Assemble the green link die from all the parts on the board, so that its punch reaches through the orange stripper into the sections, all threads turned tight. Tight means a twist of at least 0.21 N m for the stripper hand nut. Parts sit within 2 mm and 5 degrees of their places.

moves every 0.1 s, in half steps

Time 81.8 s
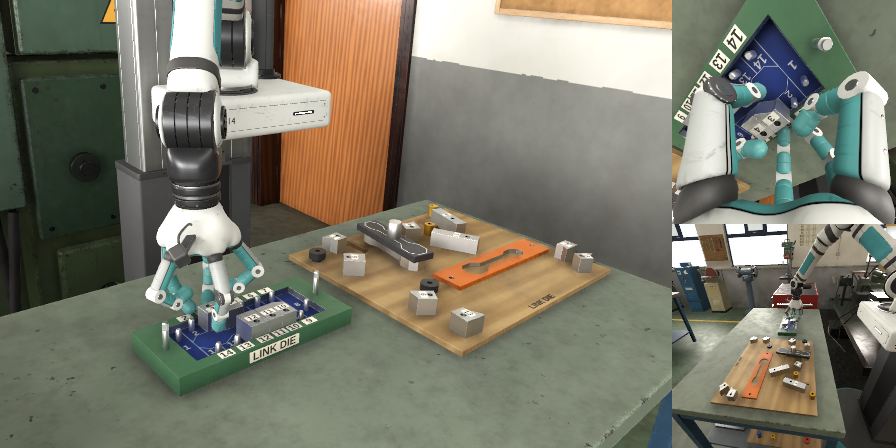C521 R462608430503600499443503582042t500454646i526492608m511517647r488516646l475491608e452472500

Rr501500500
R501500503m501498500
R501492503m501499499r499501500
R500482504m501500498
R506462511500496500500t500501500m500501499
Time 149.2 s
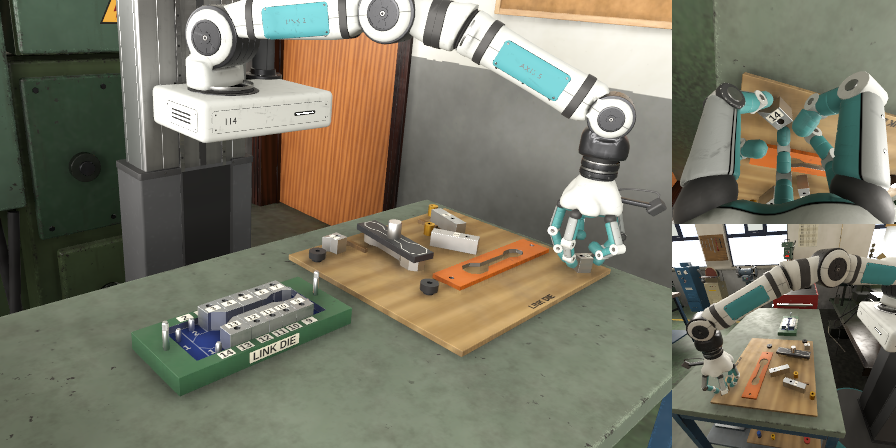C521 R614610492500600500400500493031t500467646i526492608m511516647r488515647l475491608e525514531

Rm496494500
Rt500506500r502498499
Rt500506499m499497499r502497498
Rt500508499m498495498r503496497
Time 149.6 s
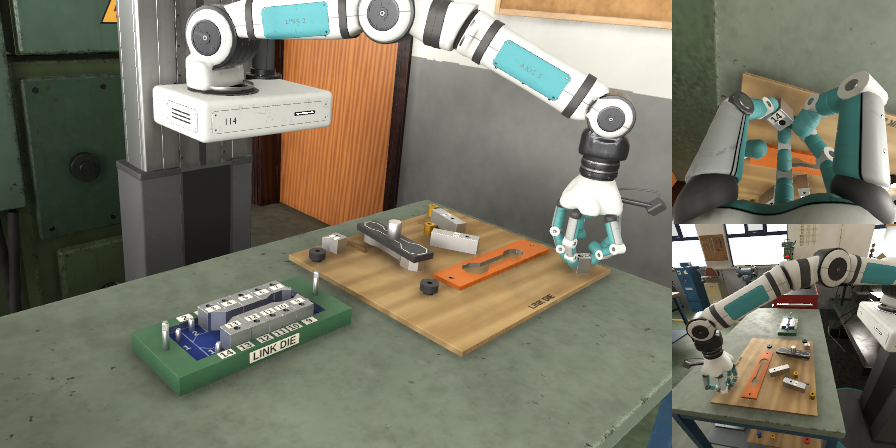C521 R614610492500600500400500493021t500475648i526492608m508512648r491513647l475491608e525514531

Rt500508498m497493497r503494496
Rt500508497m496492496r503493496
Rt500507495m496490495r503491495
Rt500507493m496489494r503490495
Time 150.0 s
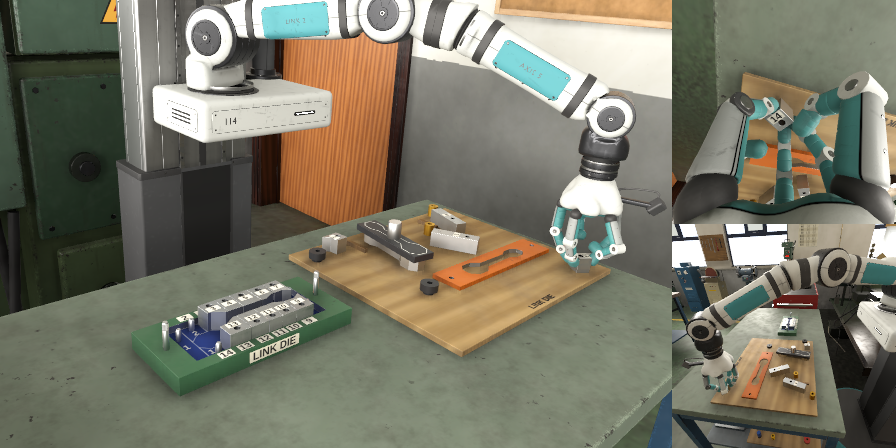C521 R614610492500600500400500493019t500475647i526492608m507511647r491512646l475491608e525514531

hold
hold
R497486501
R496472500
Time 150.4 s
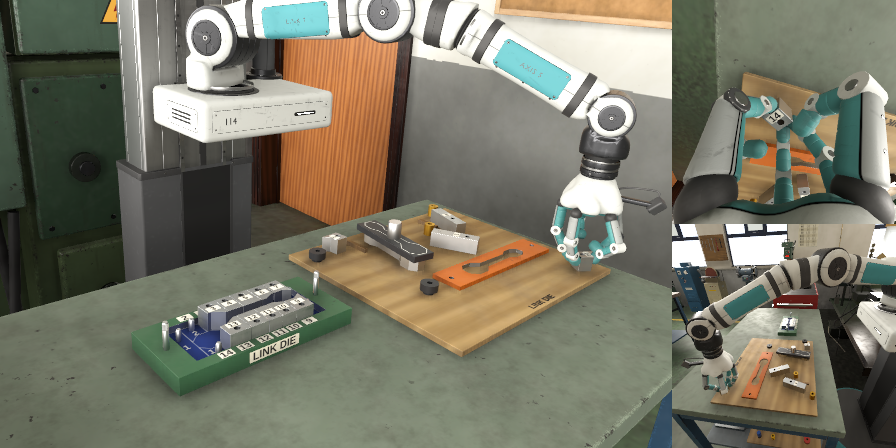C521 R614608492500600500400500493018t500473646i526492608m507509646r491510646l475491608e525514531

R487454495
R475440487
R451436473500496500500
R424442460500490500500
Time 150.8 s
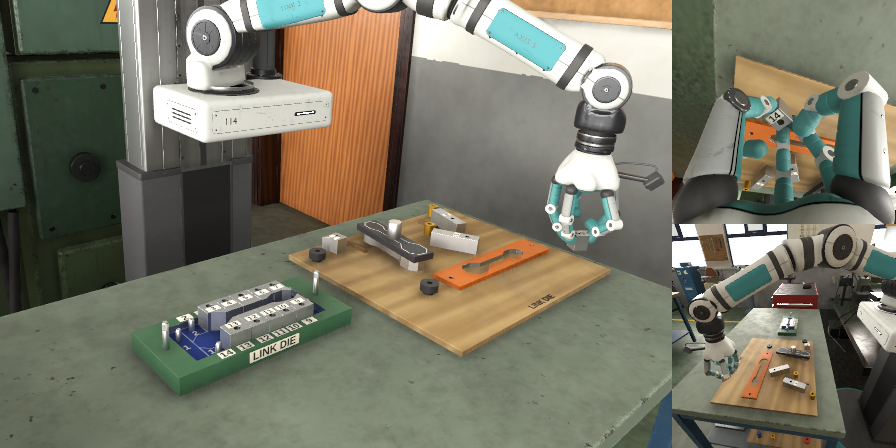C521 R607597488500600500400500490018t500473646i526492608m507508646r491510646l475491608e521502530

R407458448501480498500
R397472444500470500500
R394486443499458502500
R396492444500446500500
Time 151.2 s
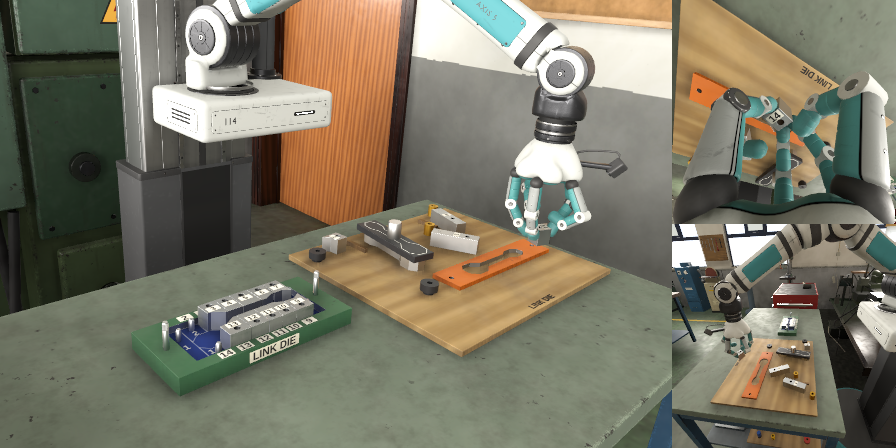C521 R585592475500600500407500464018t500473646i526492608m507509646r491510646l475491608e509484526

R395496441502440501500
R395496441500436500500
R394496443500434500500
R394496443499434502500
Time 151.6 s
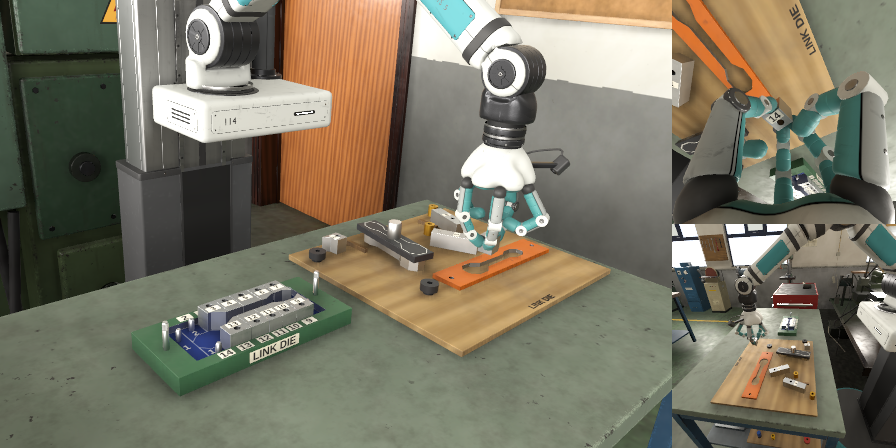C521 R562592462501600500434501424018t500473646i526492608m507509646r491510646l475491608e498476520

R395498441499434502500
R396498442500436500500
R396496442500436500500
R394496443499436502500
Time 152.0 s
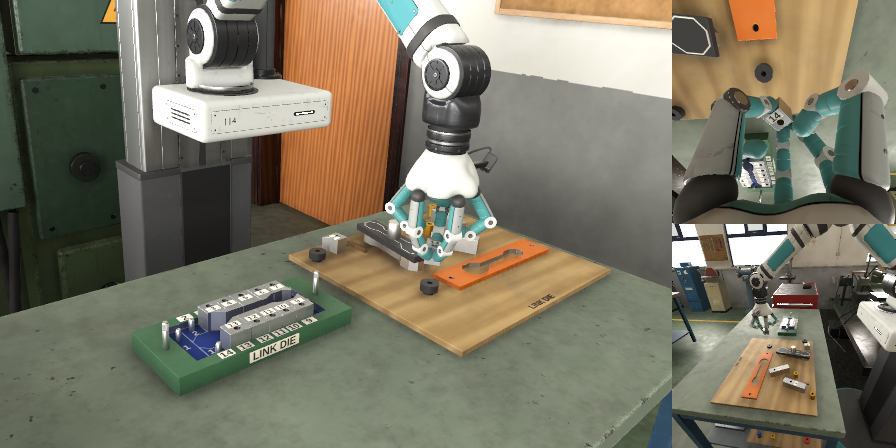C521 R539592449500600500478500402018t500473646i526492608m507509646r491510646l475491608e487471515

R394498443499438502500
R394498443500438500500
R395498441500436500500
R396498442500438500500
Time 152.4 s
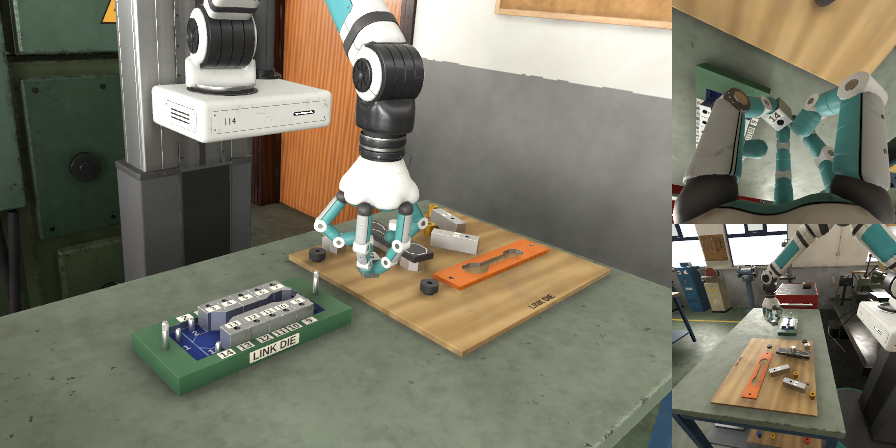C521 R516592436501600501526500403018t500473646i526492608m507508646r491510646l475491608e477470510

R396498442499440502500
R396496444497444501500
R396498444500454500500
R396502444500466500500
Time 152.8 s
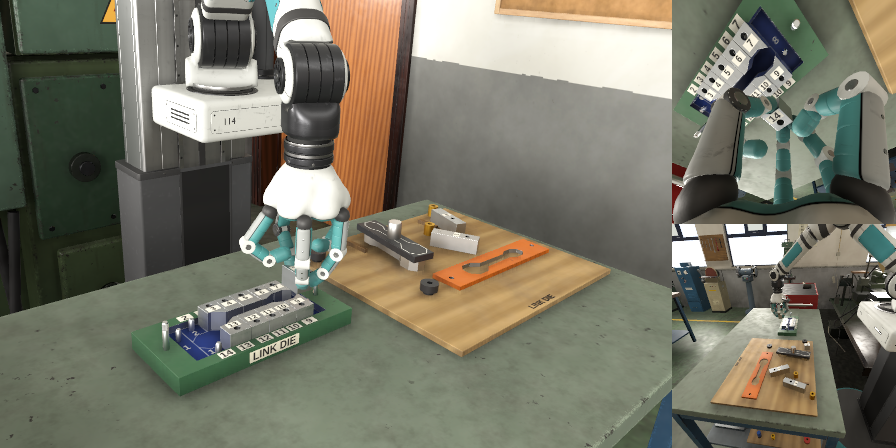C521 R493592423501600501560500420018t500473646i526492608m507508646r491510646l475491608e467471504

R397508444499480502500
R404510449499492502500
R420518458499500502500
R439522468497506501500
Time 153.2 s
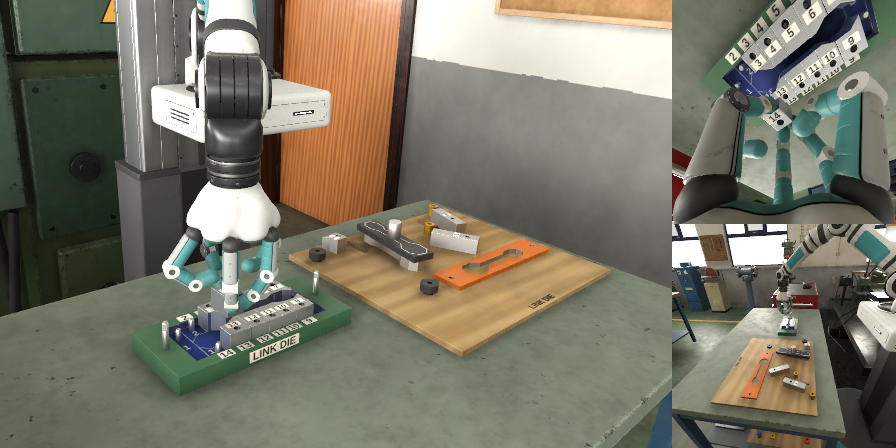C521 R473596412500600501564500423018t500473646i526492608m507508646r491510646l475491608e458476497

R466522482
R487518495500502500500
R497508501
hold
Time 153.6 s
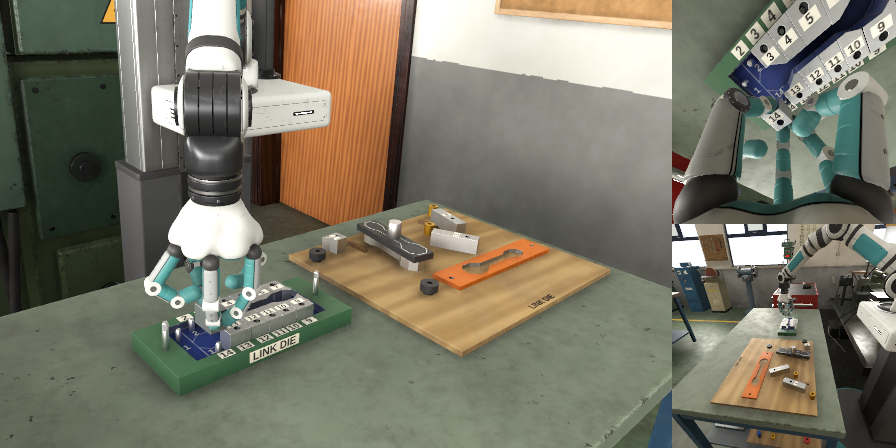C521 R470599411500600500563500422018t500473646i526492608m507508646r491510646l475491608e457480494

R501498503
hold
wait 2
R500498504
R502498505
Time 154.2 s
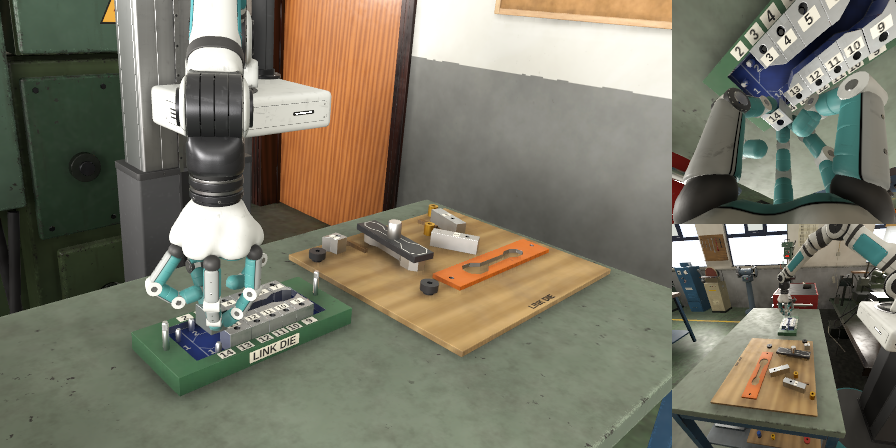C521 R470600411500600500563500422018t500473646i526492608m507508646r491510646l475491608e457480494

hold
hold
hold
R500498500498502499500
R499502497499504497500
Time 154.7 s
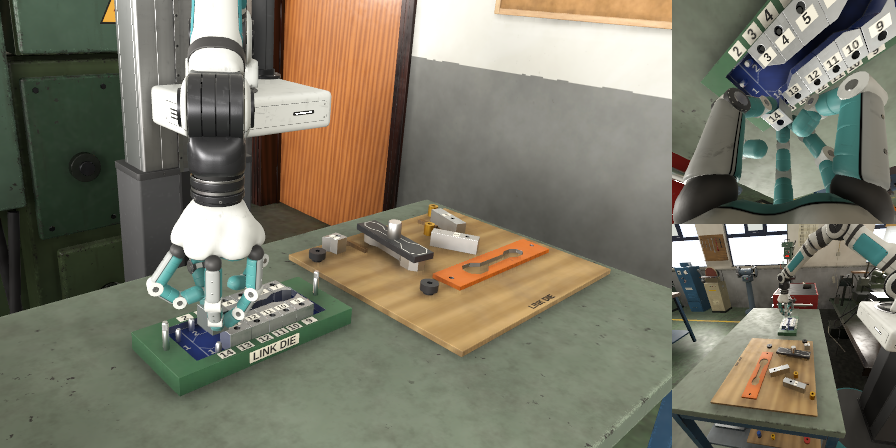C521 R471600411501600500562499421018t500473646i526492608m507508646r491510646l475491608e457480494

R499506497500502496500
R498508499
R499508502498500499500
R502508505
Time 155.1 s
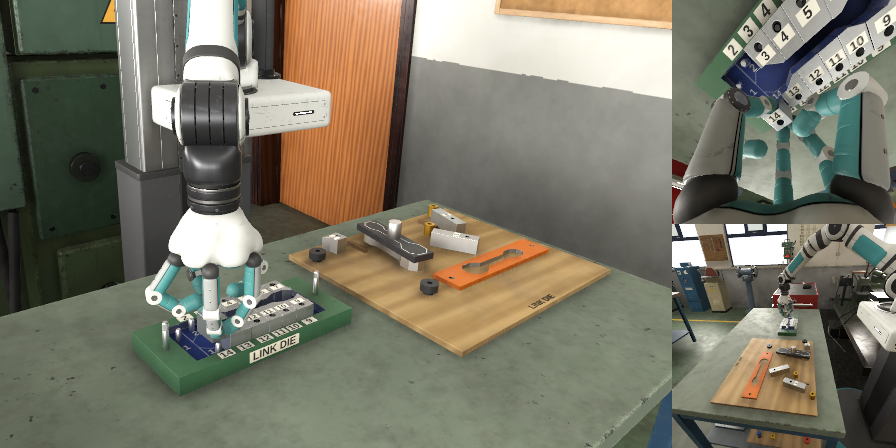C521 R471602410502600499561498421018t500473646i526492608m507508646r491510646l475491608e456481493

R504508506
R500508504
R499508502
R499506502
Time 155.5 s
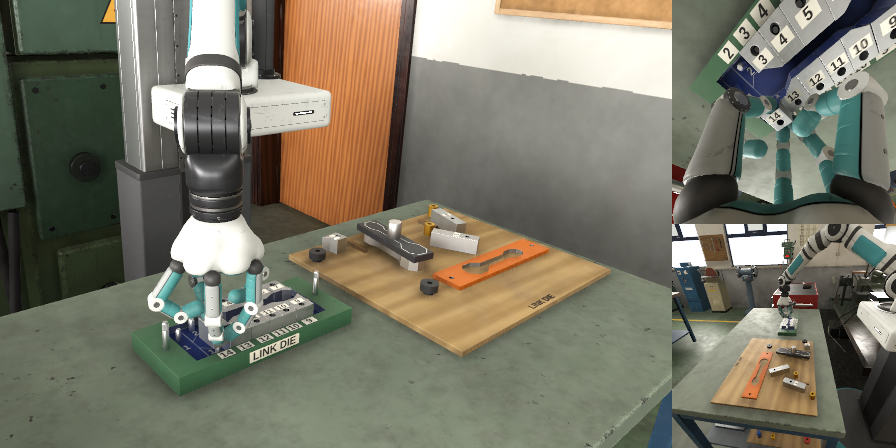C521 R471605411502600499561498421018t500473646i526492608m507508646r491510646l475491608e457482493

R499506502
R499506502
R499506502
R499506502
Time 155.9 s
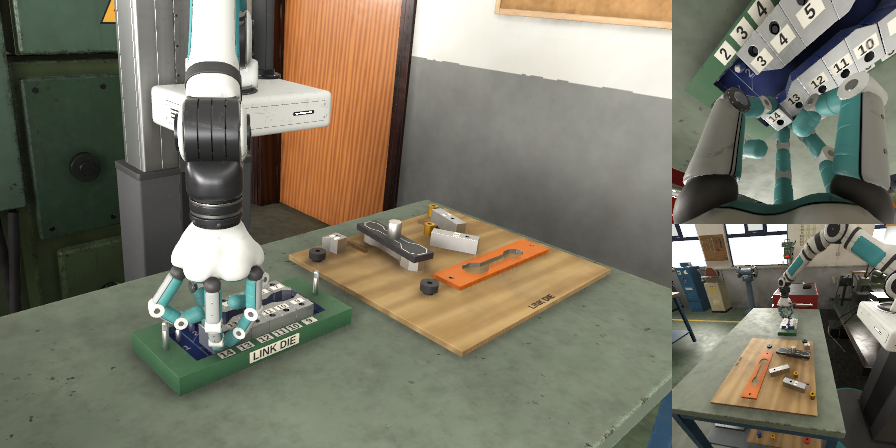C521 R471607411502600499561498421018t500473646i526492608m507508646r491510646l475491608e457483492

R499506502
R499506502
R499506502
hold
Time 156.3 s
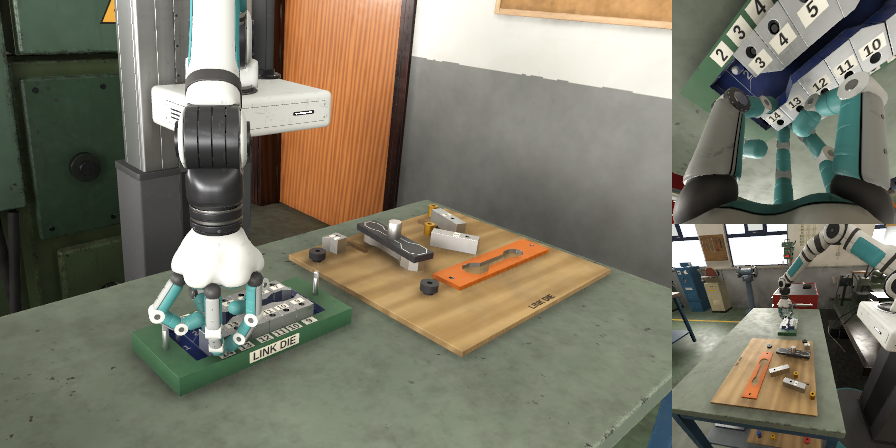C521 R471609411502600499561498421018t500473646i526492608m507508646r491510646l475491608e457484491

hold
Rt500497500m504505500r495506500
Rt500492500m505506500
Rt500489500m505506500r495506500
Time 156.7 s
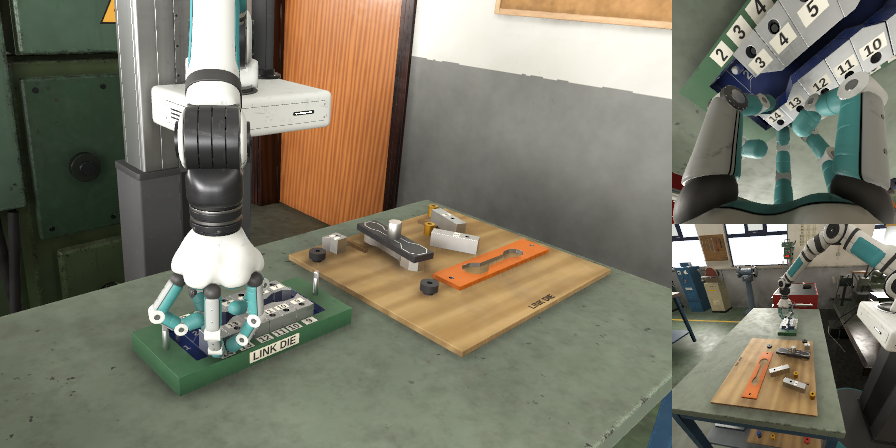C521 R471609410502600499561498421028t500468646i526492608m510512646r488514645l475491608e457484491

Rt500492500m505507500r496507500
Rt500500501m502504501r499503501
Rt500504501m500502501r501501501
Rr502499501
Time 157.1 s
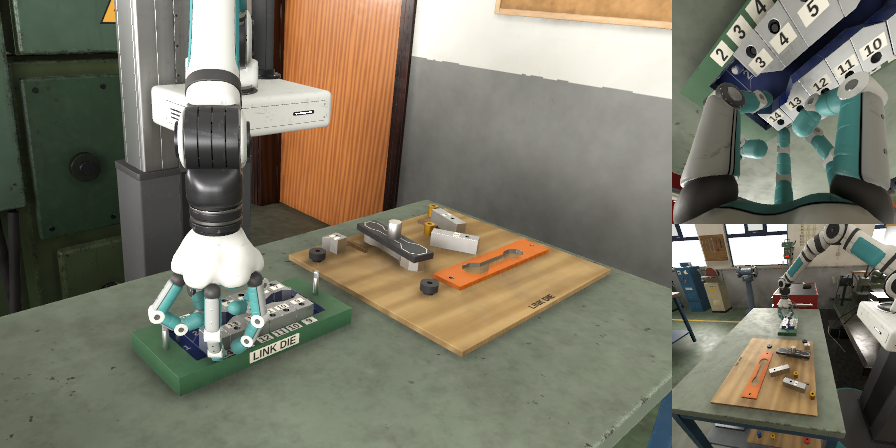C521 R471608410502600499561498421036t500466647i526492608m513517647r487518646l475491608e457484491

hold
Rt500501500r501499500
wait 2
R501488503
R500476504
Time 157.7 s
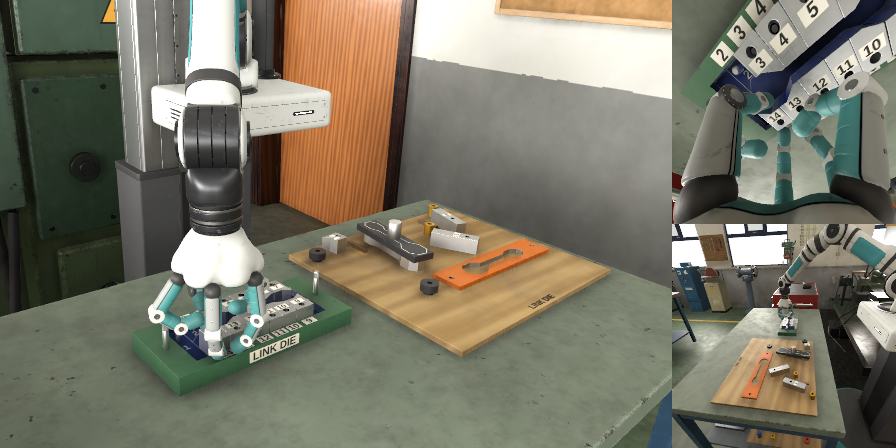C521 R471608411502600499561498421033t500467647i526492608m512516647r488517646l475491608e457483492

R505462515500498500500
R511450531500494500500
R525452560500484500500
R535460584500472500500
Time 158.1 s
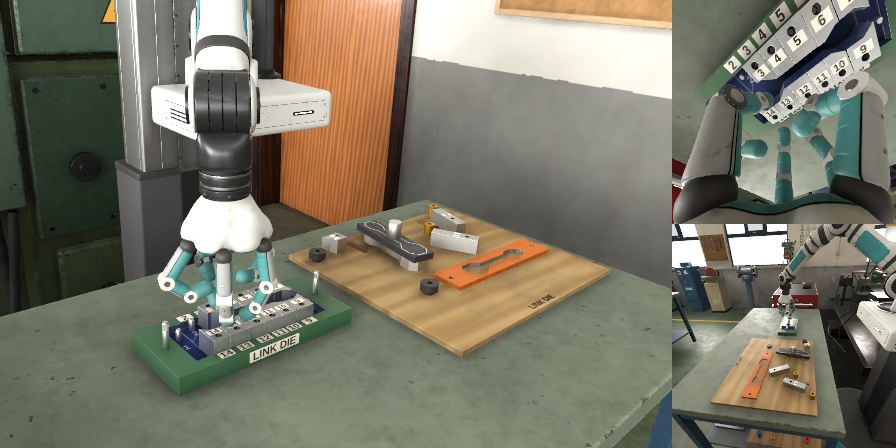C521 R474599418502600499566498425033t500467647i526492608m512517647r488517646l475491608e458475498

R541472599499458502500
R542482606499446502500
R544490609500440500500
R544496609500436500500
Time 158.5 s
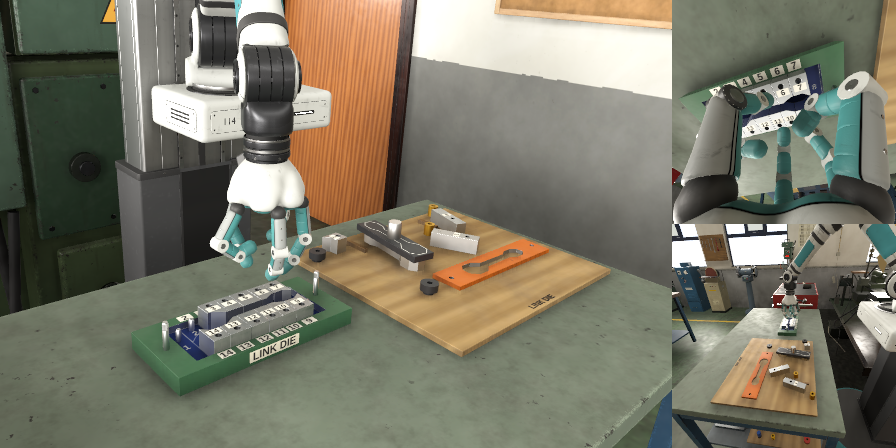C521 R483595440502600499590498456033t500467647i526492608m512517647r488517646l475491608e461462512

R544498607501434503500
R544498607501432503500
R544498609502430501500
R542500608502428501500
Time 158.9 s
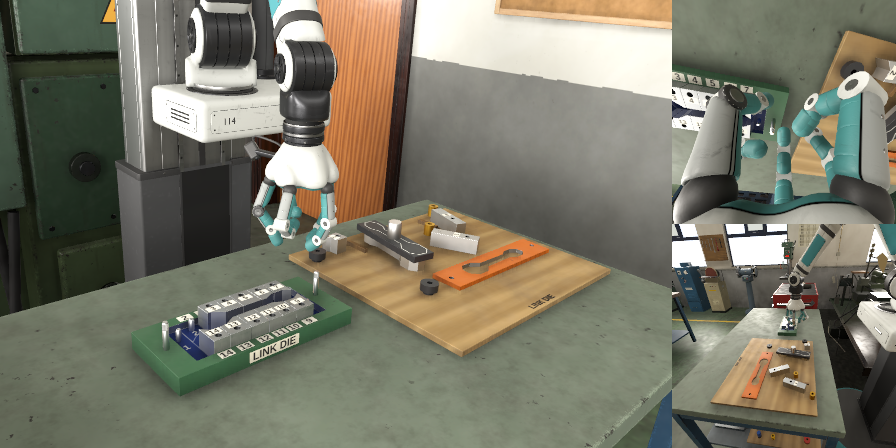C521 R494595464501600499600500507033t500467647i526492608m512517647r488517646l475491608e464455525

R542500606500428500500
R542502606500430500500
R541506604502436501500
R539512599502446501500
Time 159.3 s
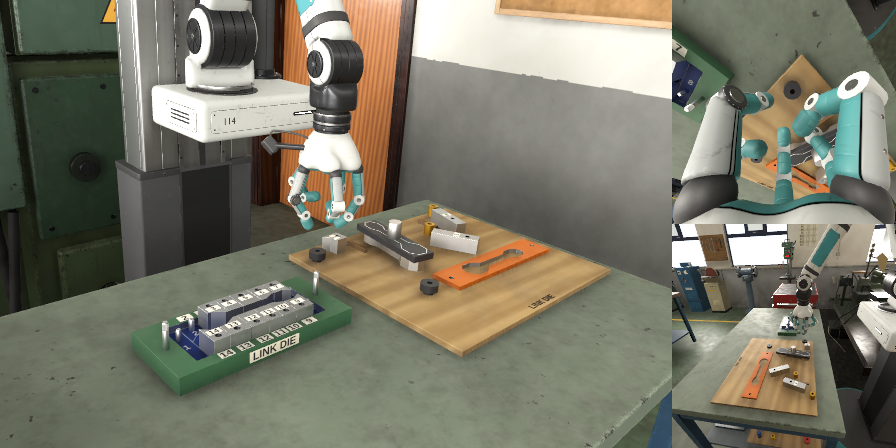C521 R503596488500600499582501557033t500467647i526492608m512517647r488517646l475491608e467451536

R532520580503462499500
R523524559503476499500
R512524533501488498500
R503520514501496498500
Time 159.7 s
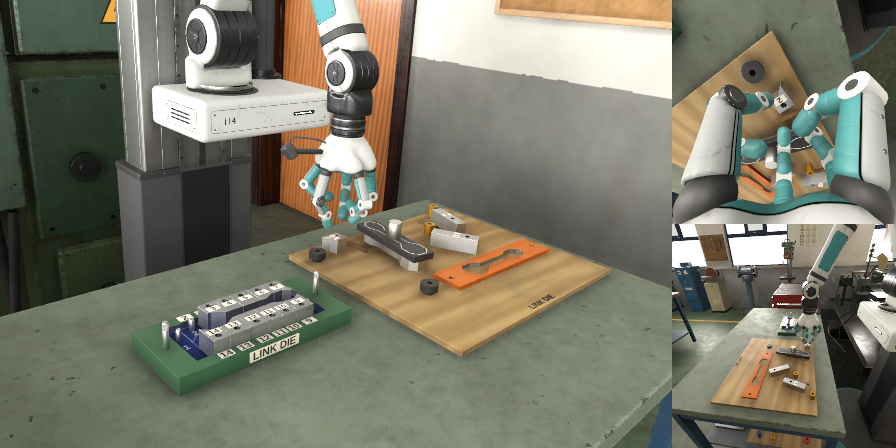C521 R509601501500600500569501573033t500467647i526492608m512517647r488517646l475491608e472451539

R498510504
hold
hold
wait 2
R496500498
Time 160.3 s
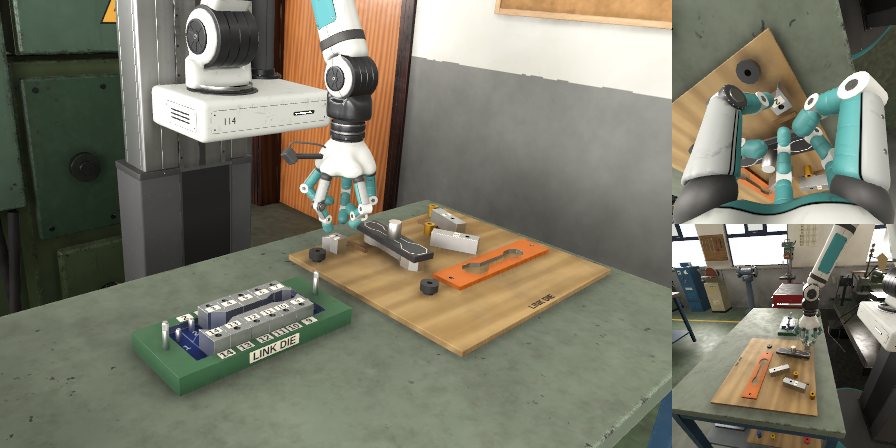C521 R509602502500600500568500573033t500467647i526492608m512517647r488517646l475491608e472452538

R494500498
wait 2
R498498499
hold
R498502499
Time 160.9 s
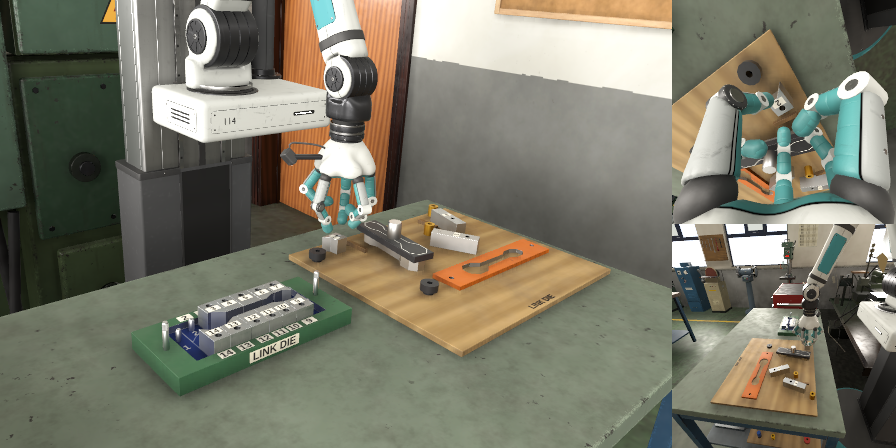C521 R509602501500600500568500573033t500467647i526492608m512517647r488517646l475491608e472452538

R497512501500498500500
R497520501
R498524499
R498524499
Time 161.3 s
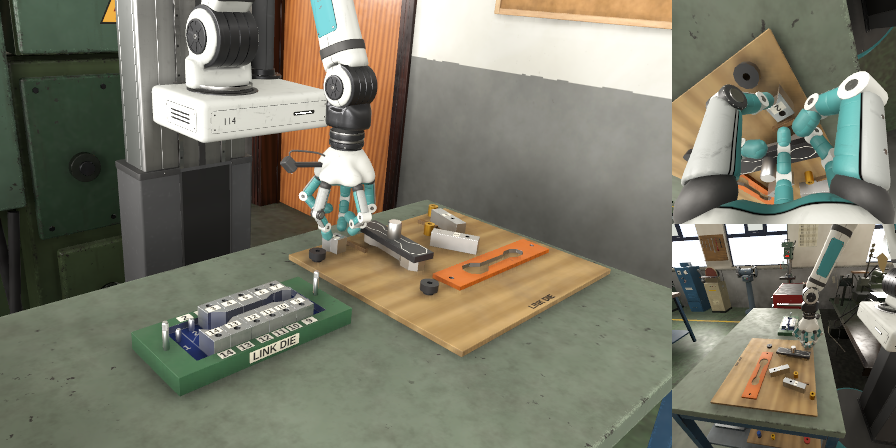C521 R509606501500600500568500574033t500467647i526492608m512517647r488517646l475491608e475454535

R497520501
R497512501
R497504501
hold
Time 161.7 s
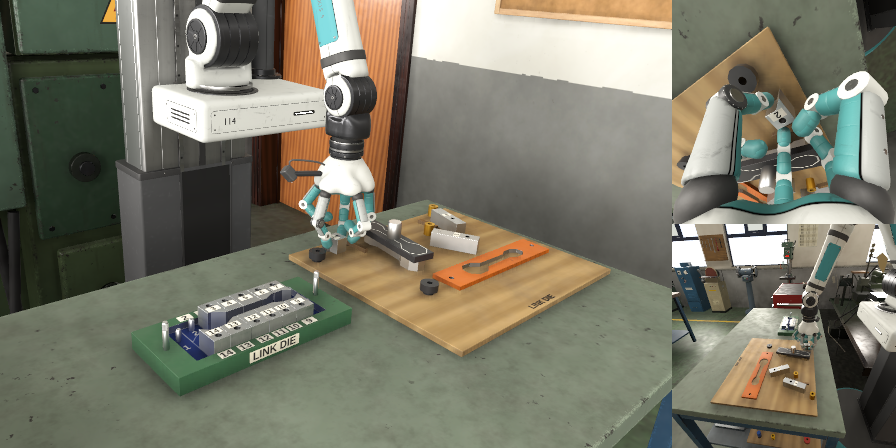C521 R509610501500600500568500574033t500467647i526492608m512517647r488517646l475491608e477455533

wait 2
Rt500508500m495494500r505494500
hold
Rt500507500m496494499r505494500
Rt500504500
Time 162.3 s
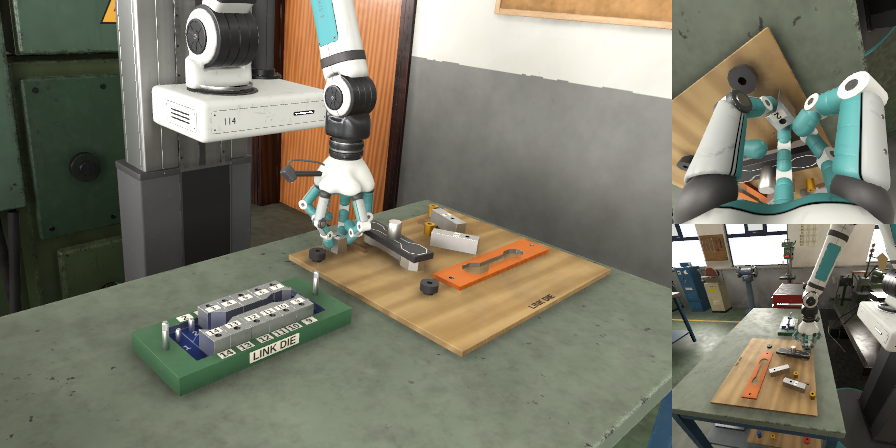C521 R509610501500600500568500574021t500474647i526492608m509512647r492512647l475491608e477455533

Rt500505499m497496499r502496499
Rt500507498m496494498r502495498
Rt500508497m495492497r503493497
Rt500509496m495490495r503492496
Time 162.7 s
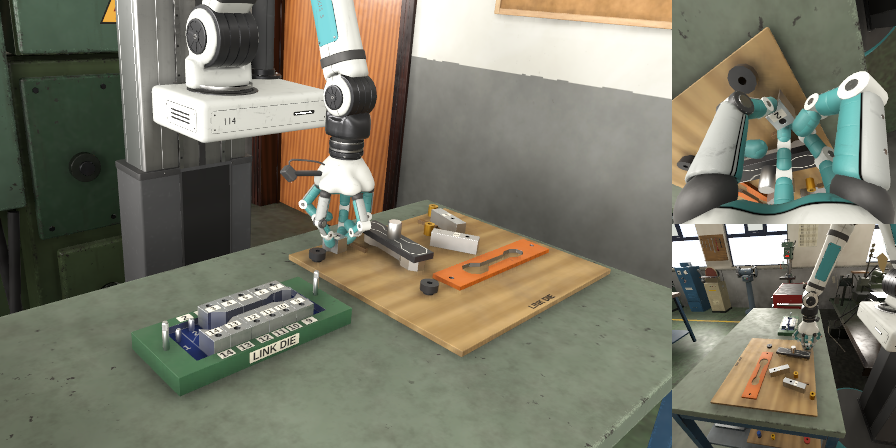C521 R509610501500600500568500574019t500475648i526492608m507511648r492511648l475491608e477455533

Rt500509495m495489494r504491496
Rt500510494r505491495
hold
hold
R497488501
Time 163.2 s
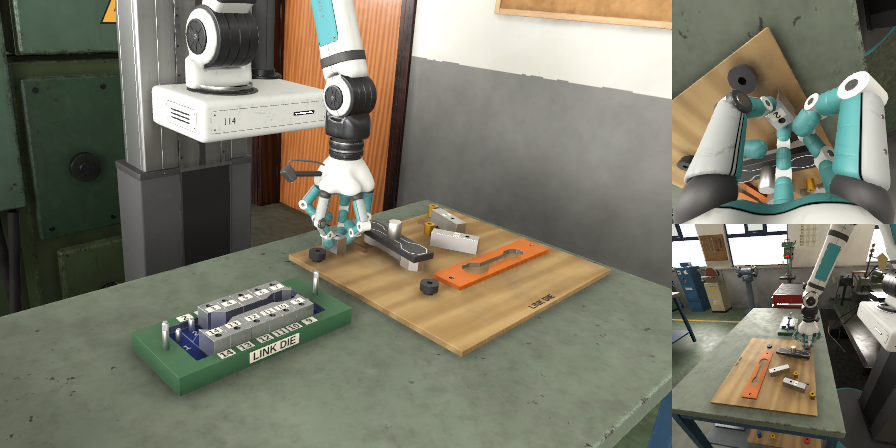C521 R509610501500600500568500574018t500474647i526492608m507510648r493509647l475491608e477455533

R496474498500502500500
R489454489500510500500
R481438477500524500500
R469440459500552500500
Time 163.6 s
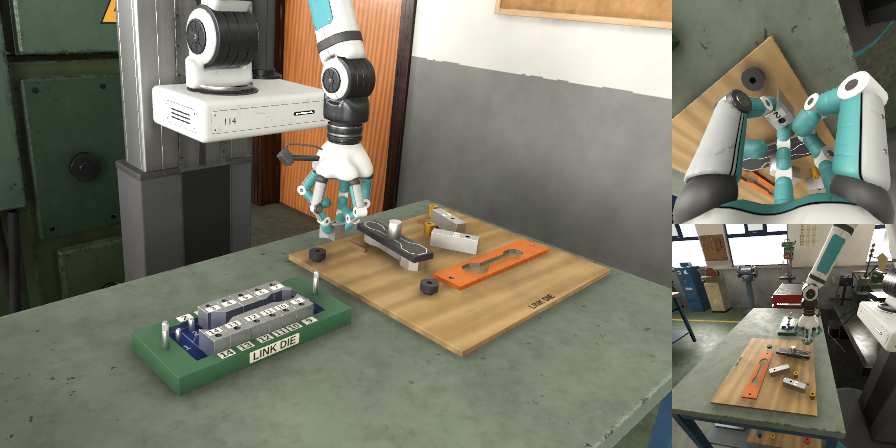C521 R507601499500600500574500567018t500474647i526492608m507510648r493509647l475491608e471451538

R460452445500580500500
R459468442500594500500
R463480448500598500500
R467488454499600502500
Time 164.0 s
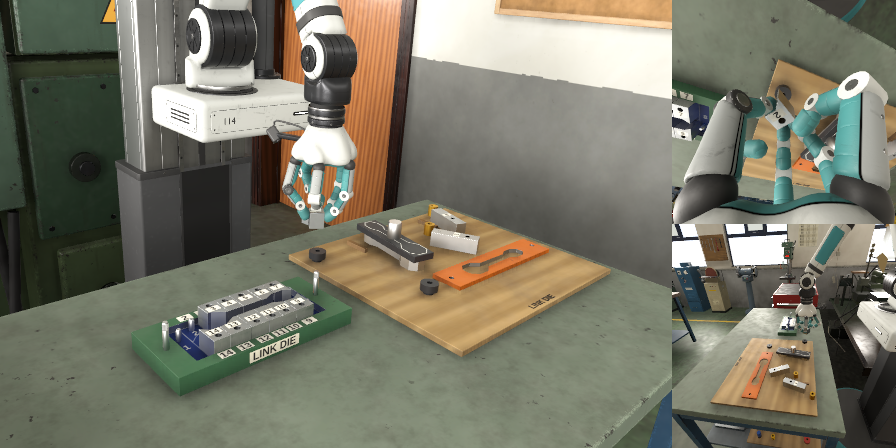C521 R499593487501600500600499506018t500474647i526492608m507510648r493509647l475491608e464449538

R468490457499600502500
R468492456500600500500
R468494456500602500500
R468496456499600502500
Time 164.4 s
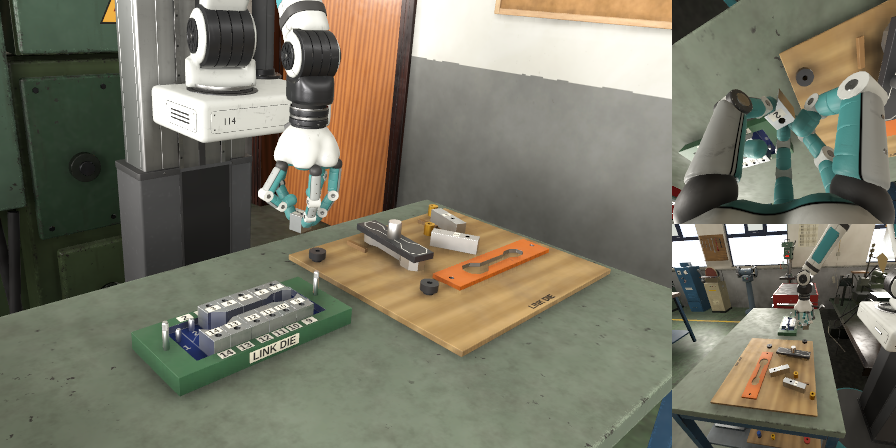C521 R493592477500600500575500434018t500474647i526492608m507510648r493509647l475491608e462450534

R468498457499600502500
R470498457498602499500
R468498457498600499500
R467498458500600500500
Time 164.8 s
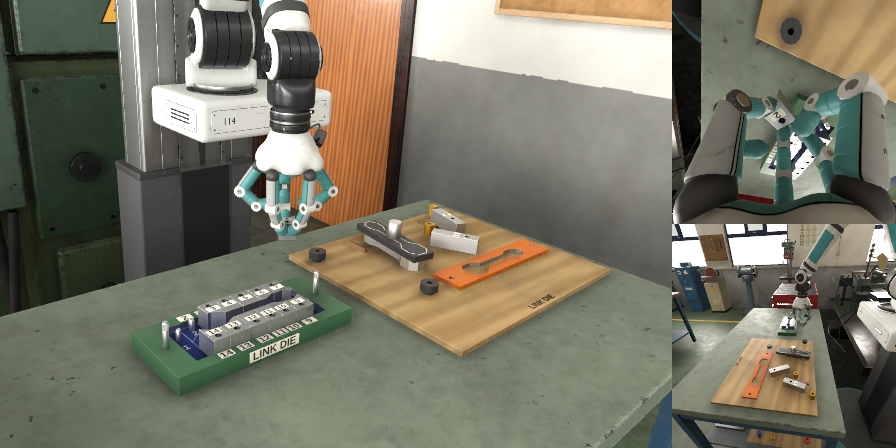C521 R486592467500600500508500400018t500474647i526492608m507510648r493509647l475491608e460452529

R468496457500600500500
R468498457500600500500
R468498457499602502500
R467498458499602502500
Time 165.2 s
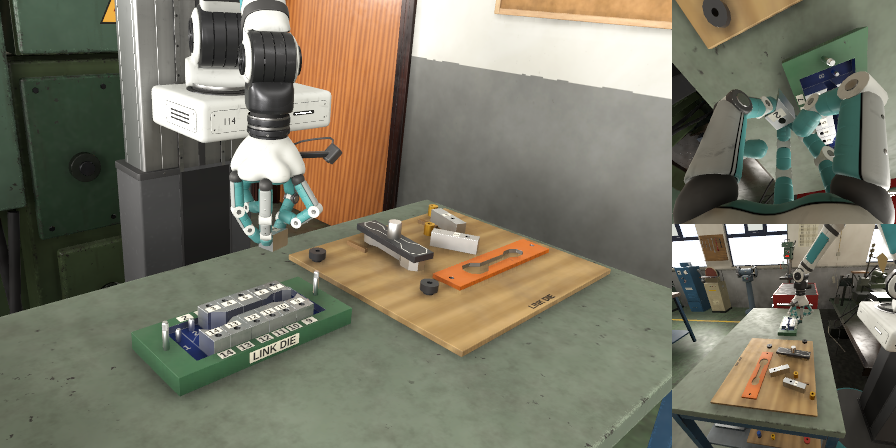C521 R479592457500600500436500423018t500474647i526492608m507510648r493509647l475491608e459455523

R468498457498600499500
R466498456498600499500
R466498456500600500500
R467500454500602500500
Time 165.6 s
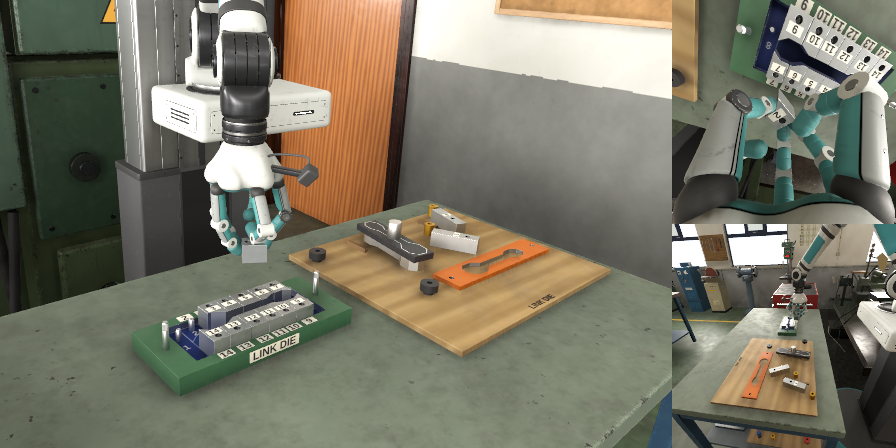C521 R472592447500600500401500489018t500474647i526492608m507510648r493509647l475491608e456458518

R464500451499602502500
R455504440499598502500
R452508433498592499500
R454516433498566499500
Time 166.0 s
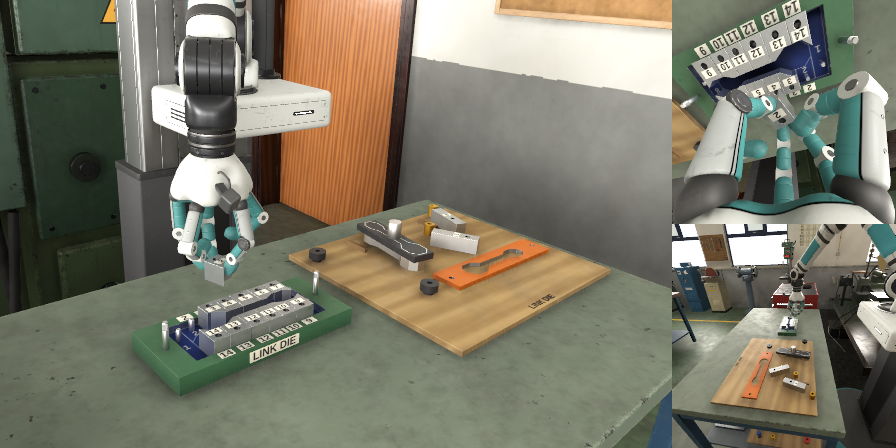C521 R463594434500600500420500560018t500474647i526492608m507510648r493509647l475491608e453463509

R460522445500538500500
R474524468497518501500
R489520489497506501500
R498510499
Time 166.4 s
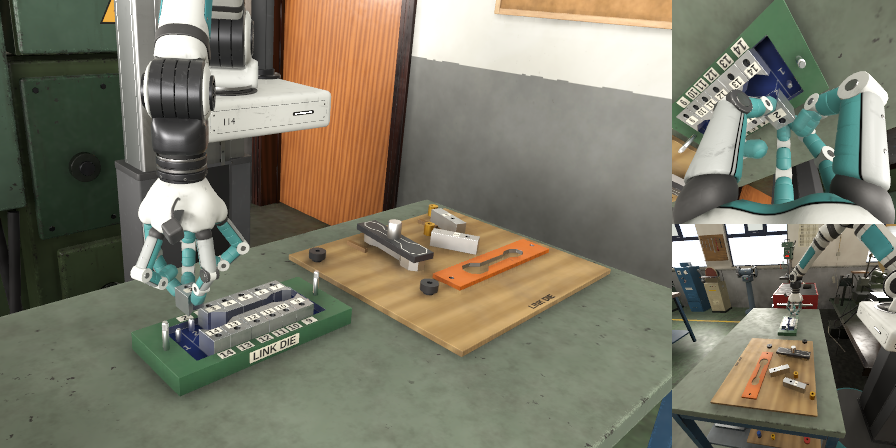C521 R457599425500600500433500574018t500474647i526492608m507510648r493509647l475491608e451469502

hold
hold
hold
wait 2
R500496504
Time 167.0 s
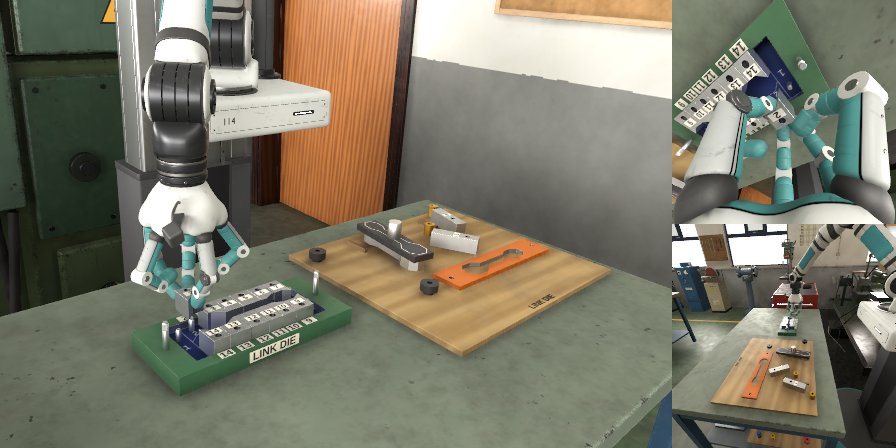C521 R457600425500600500432500574018t500474647i526492608m507510648r493509647l475491608e451470502

hold
hold
hold
R501500503
R503502503
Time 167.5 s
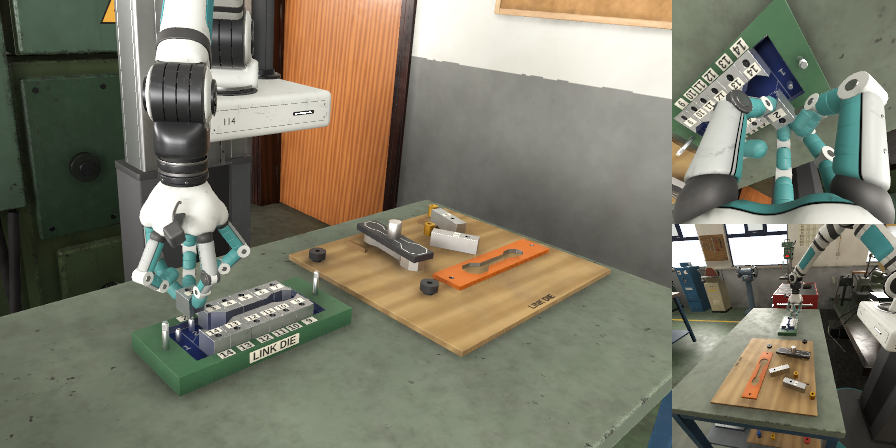C521 R458600426500600500432500574018t500474647i526492608m507510648r493509647l475491608e451470502

R503506503502500501500
R501508503
R501508503
R502506505
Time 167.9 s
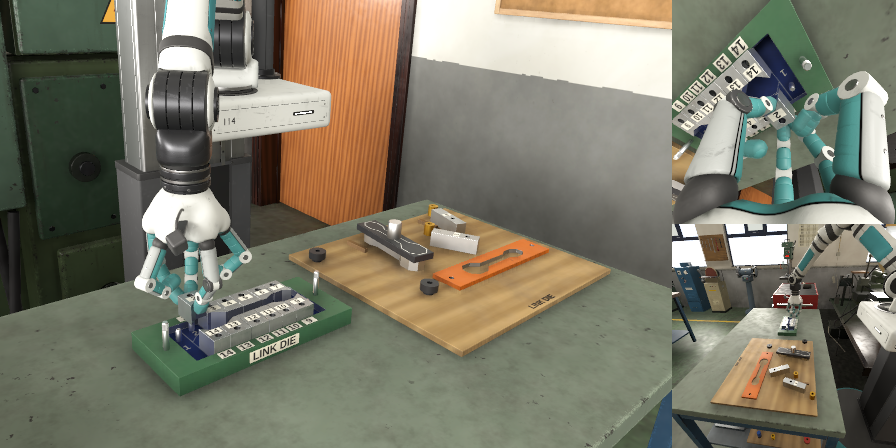C521 R458602426499600501432499574018t500474647i526492608m507510648r493509647l475491608e451471501

R502508505
R500508504
R499508502
R499508502
